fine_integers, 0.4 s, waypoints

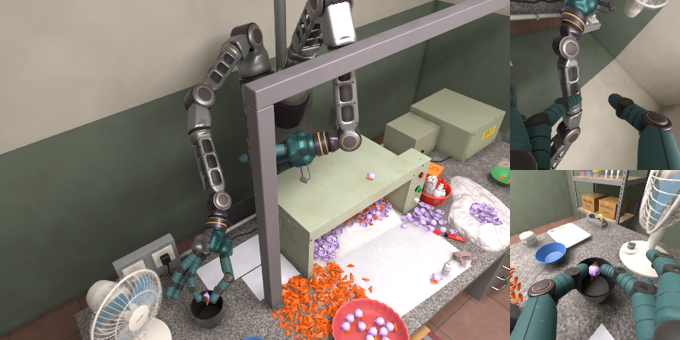R 791 613 121, 61 67 -43, 73 -68 -1, 24, tips 0 -28 231, 37 124 232, 0 24 234, -37 125 232. L 463 457 469, 77 -59 -25, 56 44 70, 60, tips 0 46 232, 37 -164 207, 0 -43 235, -37 -164 207. Camera 1003 1372 1293, -40 -66 -63, -82 57 -7
79053,61294,12054,-21485,-9301,-13477,2366,0,-2778,23132,3685,12393,23177,0,2418,23409,-3685,12490,23180,46331,45743,46927,12166,13559,1047,6038,0,4553,23185,3685,-16394,20662,0,-4315,23468,-3685,-16415,20652

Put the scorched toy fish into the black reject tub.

79331,61562,10283,-21470,-9250,-13575,943,0,-1644,22689,3685,12398,23172,0,625,22719,-3685,12496,23174,46308,45725,46943,12276,13499,1065,6069,0,4572,23178,3685,-16360,20660,0,-4343,23488,-3685,-16374,20649
